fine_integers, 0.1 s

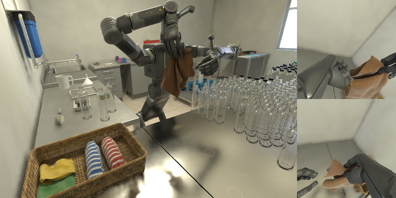R 389 -244 512, 16 22 -96, 59 -80 -8, 0, tips 14 49 121, 24 54 126, 3 56 126, -13 49 122, -27 51 109. L 435 -148 442, -22 -93 -31, -97 23 0, 14, tips 15 -34 124, 21 -63 125, 4 -64 125, -12 -64 122, -28 -65 109. Base. Camera 944 -806 604, -77 52 -38, 57 82 -4
38882,-24407,51202,-28219,-9057,-3337,0,1373,4900,12094,2404,5438,12555,342,5568,12631,-1294,4906,12207,-2703,5101,10928,43506,-14801,44154,12382,-15635,8981,1445,1548,-3379,12384,2072,-6272,12507,409,-6375,12532,-1213,-6367,12166,-2789,-6540,10908,0,0,0

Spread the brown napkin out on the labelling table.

38873,-24398,51210,-28220,-9051,-3340,0,1859,6835,11038,2012,3817,11786,450,4622,12140,-1293,4943,12205,-2708,5095,10928,43404,-15834,44132,12392,-15635,8991,1358,1548,-3278,12384,2172,-6272,12507,409,-6274,12532,-1214,-6205,12167,-2783,-6527,10907,11,2,0
